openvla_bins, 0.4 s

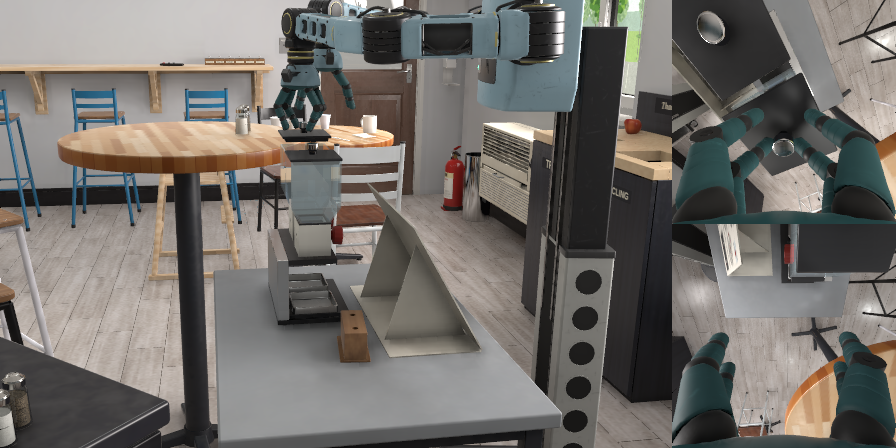R -28 -300 1857, -1 97 26, -99 3 -16, 112, tips 19 -66 131, 19 66 132, -19 66 131, -19 -66 131. L -80 -228 1699, -1 97 26, -94 -10 33, 41, tips 18 29 131, 19 -29 131, -19 -18 131, -19 18 131. Base. Camera 633, 1 -97 -26

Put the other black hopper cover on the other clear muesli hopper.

128 128 128 128 128 128 255 128 128 128 128 128 128 128 128 128 128 128 128 128 129 126 128 128 128 94 128 128 128 128 128 128 128 128 128 128 128 128 128 128 128
